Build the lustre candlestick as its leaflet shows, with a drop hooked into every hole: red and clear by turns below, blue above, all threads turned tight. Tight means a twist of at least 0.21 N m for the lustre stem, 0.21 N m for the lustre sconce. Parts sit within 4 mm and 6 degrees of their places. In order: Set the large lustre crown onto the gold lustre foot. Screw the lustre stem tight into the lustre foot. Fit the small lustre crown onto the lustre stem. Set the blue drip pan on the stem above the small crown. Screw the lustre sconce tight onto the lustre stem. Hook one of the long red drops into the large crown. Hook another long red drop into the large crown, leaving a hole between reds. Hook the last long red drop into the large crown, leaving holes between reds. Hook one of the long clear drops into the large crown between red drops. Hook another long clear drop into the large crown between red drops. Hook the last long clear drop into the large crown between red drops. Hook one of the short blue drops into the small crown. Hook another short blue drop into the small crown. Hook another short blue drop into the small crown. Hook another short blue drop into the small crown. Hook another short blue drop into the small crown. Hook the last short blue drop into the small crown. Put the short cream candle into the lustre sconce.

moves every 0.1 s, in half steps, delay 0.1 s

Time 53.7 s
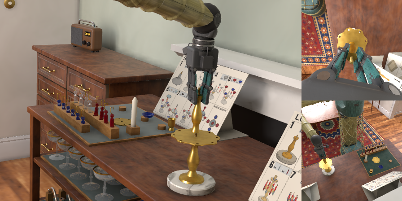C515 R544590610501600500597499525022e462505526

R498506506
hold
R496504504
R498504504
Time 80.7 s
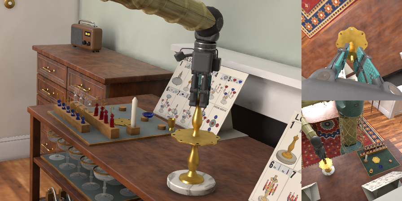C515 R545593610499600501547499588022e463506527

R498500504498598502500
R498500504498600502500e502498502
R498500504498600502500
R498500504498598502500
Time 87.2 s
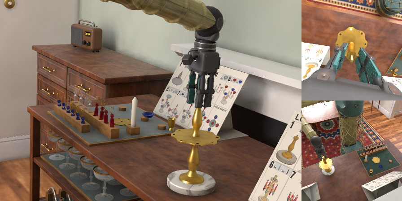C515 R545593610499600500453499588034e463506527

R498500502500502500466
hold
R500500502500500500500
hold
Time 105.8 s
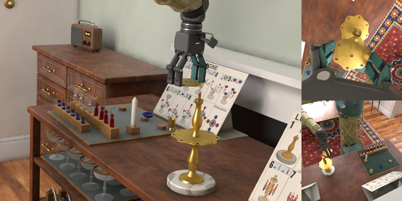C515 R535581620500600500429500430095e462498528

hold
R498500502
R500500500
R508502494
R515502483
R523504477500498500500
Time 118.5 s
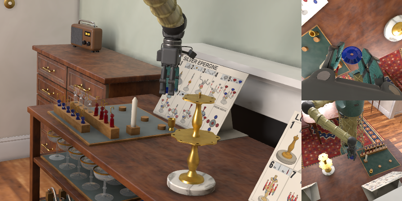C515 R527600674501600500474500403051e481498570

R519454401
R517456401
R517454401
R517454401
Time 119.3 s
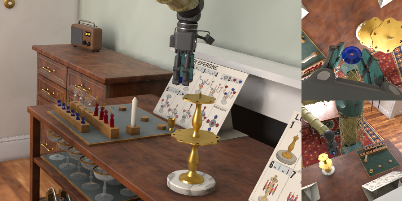C515 R535581631500600500474501403051e465496534

R514488417498502500500e467516445
R511498433
R508502456
R505502478
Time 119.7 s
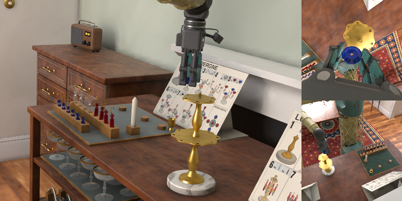C515 R538578614500600500473500404051e460500524

R502502492
hold
hold
hold
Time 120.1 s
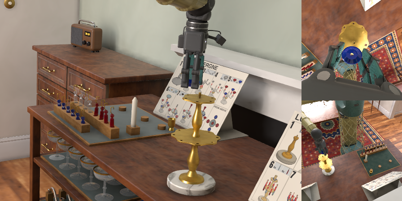C515 R538579612500600500473500404051e459500524

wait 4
R498500502
R496500504
hold
R498500502
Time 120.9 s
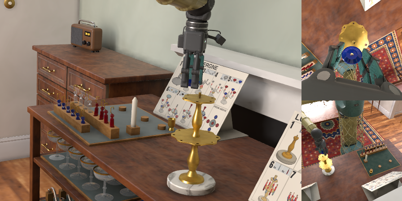C515 R538579612500600500473500404051e459500524

hold
hold
R508502498
R520506495
R528508495
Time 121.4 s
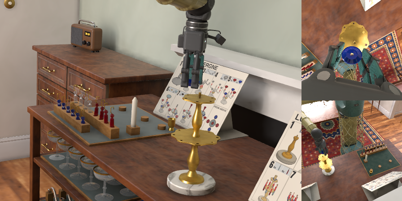C515 R539579611500600500473500404051e460500525

R530510493
R522512495
R510512498
R502508500
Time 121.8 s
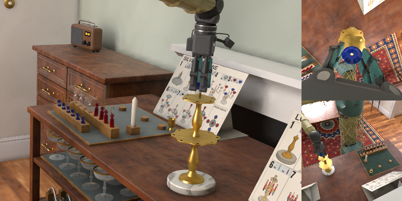C515 R545581610500600500473500404051e462500527

hold
hold
hold
R498502502
R498504502
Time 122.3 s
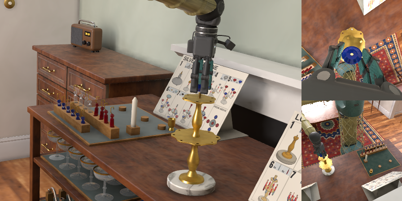C515 R545582610500600500473500404051e462500527

R500506500
R500506500
R498506502
R498508502
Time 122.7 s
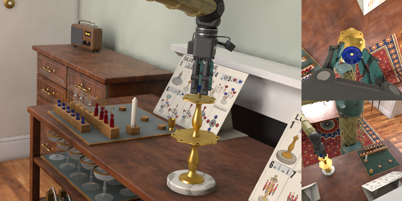C515 R545583610500600500473500404051e462500527

R498508502
R498510502
R498510502
R498510500
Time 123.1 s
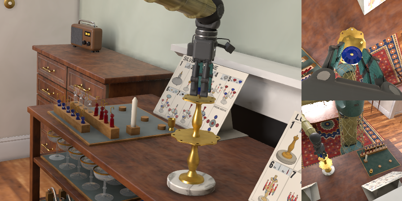C515 R545585610500600500473500404051e462501528

R498510500
R498508500
R498506502
R498506502
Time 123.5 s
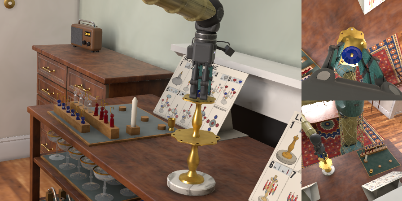C515 R545586610500600500473500404051e462501528

R498506502
R500506500
hold
R498500502
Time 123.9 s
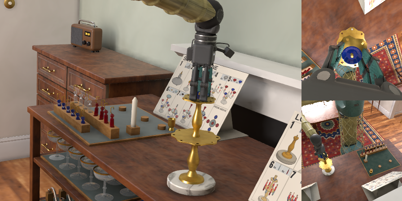C515 R545587610500600500473500404051e462501528

R498500502
hold
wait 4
R498500502500500500515
hold
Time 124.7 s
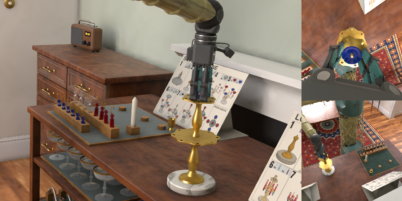C515 R545587610500600500473500404058e462501528

hold
R500500500
hold
hold
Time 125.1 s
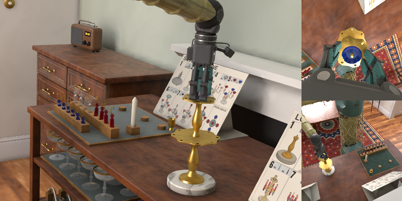C515 R545587610500600500473500404066e462501528

hold
R498492502
R498480504
R497462512
R495452524500500500483
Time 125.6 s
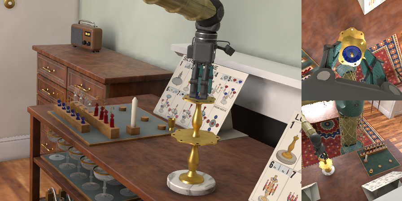C515 R545584610500600500473500404067e462500528

R496454544
R495468562
R494494578
R492516588
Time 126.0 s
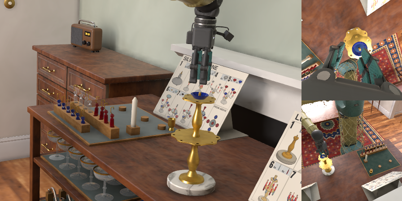C515 R544575621500600500473500404049e466495535

R492534594
R490544597
R491550599e535508572
R490550597502498500500
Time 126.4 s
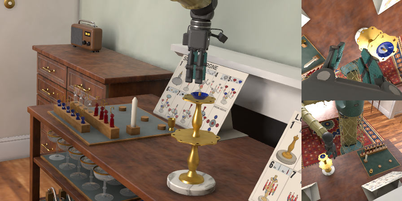C515 R543583641500600499473499404050e474496551

R490552595
R490550597
R490550597
R490550597
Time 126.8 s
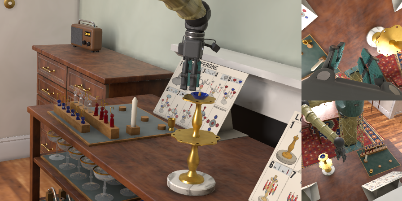C515 R541594662499600500474500403049e481499569

R490550595
R492548596
R492548596
R490550597
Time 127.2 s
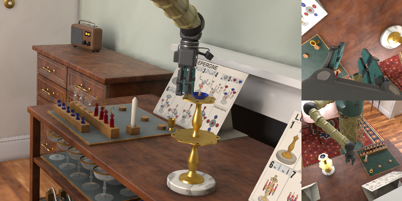C515 R540605683499600500474499403049e485504589

R490550595e508534586
R492550594500498498500
R492552594
R492550596
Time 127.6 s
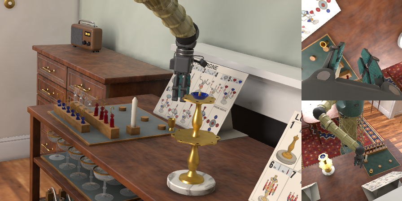C515 R538615704499600499475499403049e486513610

R492550594
R492552592
R492556584
R495556574
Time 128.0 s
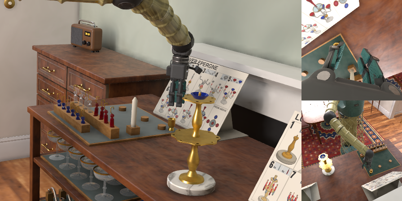C515 R536626725499600499475499403050e483523631

R497554556
R498550538
R501536518
R502522506
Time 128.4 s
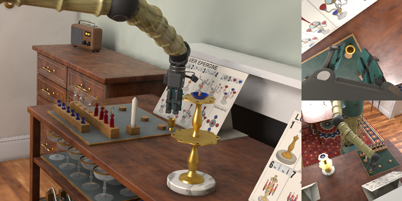C515 R535638736499600499475499403049e480532643

R500512502
hold
hold
hold
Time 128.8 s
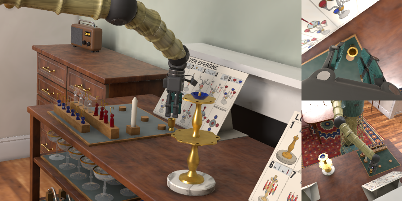C515 R536639737500600500475500403050e479533643

hold
hold
R502502498
hold
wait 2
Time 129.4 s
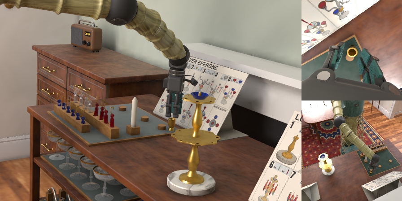C515 R536639736500600500475500403050e479533643

R496518498
R494532496
R496538496
R500532498
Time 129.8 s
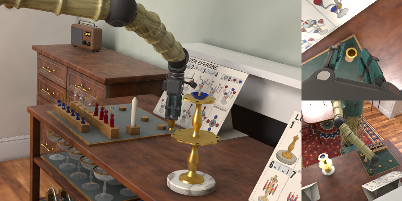C515 R535644736500600500475500403050e479536643

R498528498
R498522500
R500514500
hold
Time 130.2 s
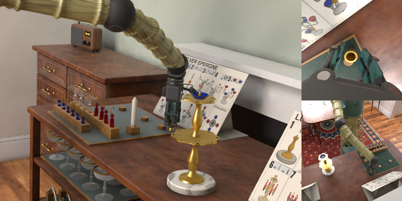C515 R535649735500600500475500403050e478540644

hold
R498502500500500500460
R498502500500500500460
R500502502500500500460
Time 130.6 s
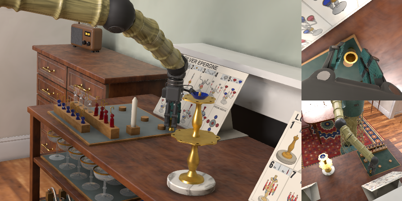C515 R535649735500600500475500403038e478540644

R500500502500500500462
hold
R500502500
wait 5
R498502502
hold
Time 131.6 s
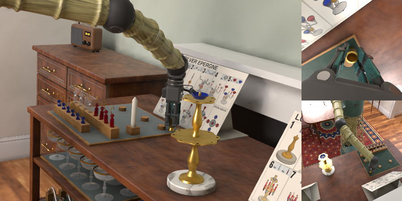C515 R535649736500600500475500403026e478540645

hold
hold
R500492498502498500500
R500480494500496500500
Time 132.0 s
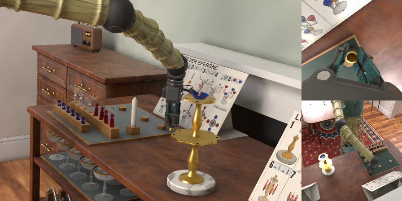C515 R535649736500600500475500403026e478539644

R503462482500490500500
R503446472500482500500
R506436456500472502500
R507436440500462502500
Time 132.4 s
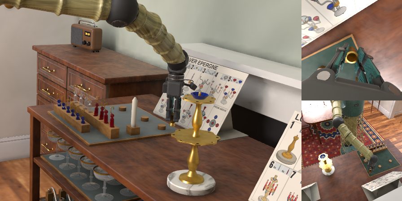C515 R535640731501600500486500401026e482530635

R509442428500454502500
R508448422500450502500
R508450420500448502500
R508452418498446500500
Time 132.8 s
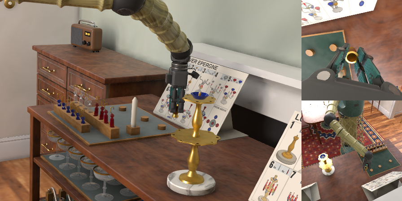C515 R537627715500600501520501402026e486520616

R508452418498448500500
R508454418498448502500
R510454419500448502500
R510454419500448502500
